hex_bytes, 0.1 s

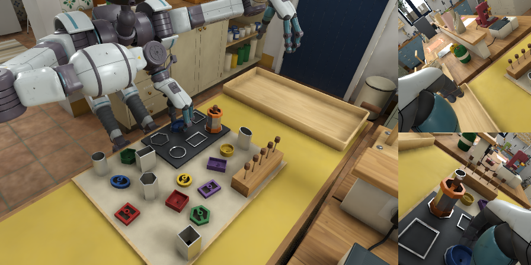R -45 601 766, -1 100 0, 72 1 -69, 36, tips 21 27 153, 30 83 155, 5 84 154. L 291 356 954, 0 100 0, -62 0 78, 119, tips 21 14 152, 30 -130 154, 6 -130 154. Camera 651, 3 64 76, 100 -4 0

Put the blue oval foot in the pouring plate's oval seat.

800800800800800800D34800800800800800800800800800800800800800800800000800800800800800800800800800
